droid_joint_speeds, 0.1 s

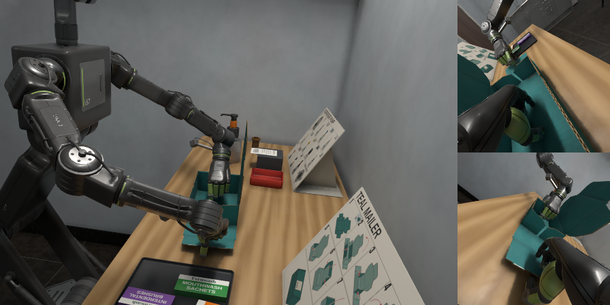R joints 55 39 -67 52 120 -71 -96, 518 -231 812, 0 21 -98, 0 98 21, 28, tips 16 17 107, 16 77 108, 6 44 74, -10 40 66, -21 39 60. L joints 57 27 -75 75 91 -56 -51, 491 45 817, -1 -1 -100, -7 100 -1, 28, tips 15 -18 124, 15 -78 125, 6 -43 74, -10 -41 66, -22 -40 59. Torso joints 456. Base. Camera 633 -1112 1394, -8 94 -32, 99 11 8

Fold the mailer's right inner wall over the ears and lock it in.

[0.00, -0.03, 0.00, -0.06, 0.00, -0.02, -0.02, 0.70, 0.000, 0.000, 0.000, 0.000, 0.000, 0.000, 0.000, 0.000, 0.000, 0.000, 0.000, 0.000, 0.000, 0.000, 0.000, 0.00, 0.00, 0.00, 0.00, 0.00, 0.00, 0.00, 0.86, 0.000, 0.000, 0.000, 0.000, 0.000, 0.000, 0.000, 0.000, 0.000, 0.000, 0.000, 0.000, 0.000, 0.000, 0.000, 0.000, 0.000, 0.000, 0.00]
